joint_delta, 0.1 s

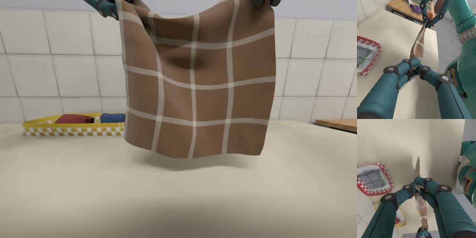R joints 127 72 -49 116 124 -106 -87, 379 -140 1069, 1 13 -99, -99 15 1, 0, tips 0 -4 146, 12 4 147, -12 3 148. L joints 95 85 -35 122 -43 60 -103, 394 67 1069, -7 -83 -55, -96 -10 28, 0, tips 0 4 145, 12 -1 147, -12 -4 148. Torso joints 357. Base. Head -3 12. Camera 185 -5 931, 98 -5 -21, -5 -100 0

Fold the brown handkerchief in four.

R501499500500500499501500t500514493i500489495m500487493 L453500533502516483411500t500487493i500511494m500513494 B500500500
